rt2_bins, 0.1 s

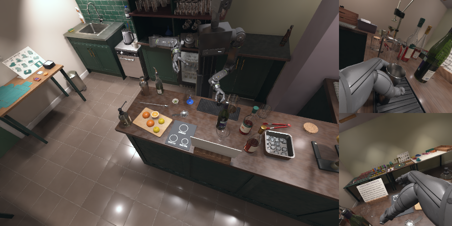R 476 -293 440, 63 60 -50, 69 -72 1, 81, tips 13 -10 103, 18 89 104, 3 90 105, -11 90 102, -24 88 86. L 499 10 80, 80 -35 -49, -40 -92 0, 25, tips 13 -18 105, 20 -56 106, 5 -56 105, -8 -34 56, -18 -33 50. Base. Camera 1430 -316 1141, -61 -8 -79, 0 99 -10

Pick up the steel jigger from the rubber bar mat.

0 128 128 128 128 128 128 0 128 128 128 128 128 128 128 128 128 128 128 128 128 128 128 128 128 128 128 128 128 204 128 127 128 128 129 128 128 129 128 128 128 128 128 128 128 128 128 128
